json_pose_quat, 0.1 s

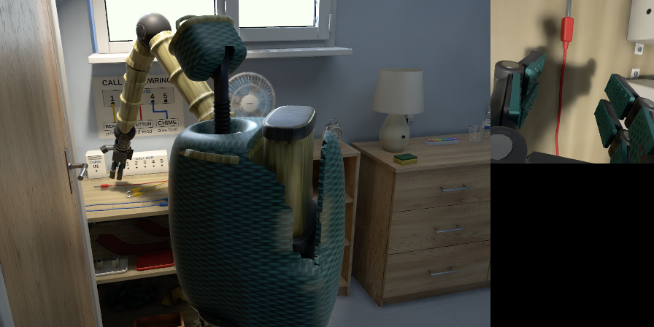R 717 -541 85, 41 -29 -86, 23 -89 40, 64. Base. Camera -283 1027 707, 24 -92 -32, -97 -25 -1
{"arm": {"position": [0.717, -0.541, 0.085], "rotation": [0.182, 0.953, 0.154, 0.187], "gripper": 0.064}, "base": [0.000, 0.000, 0.000]}

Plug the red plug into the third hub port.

{"arm": {"position": [0.746, -0.532, 0.083], "rotation": [0.196, 0.942, 0.201, 0.184]}}
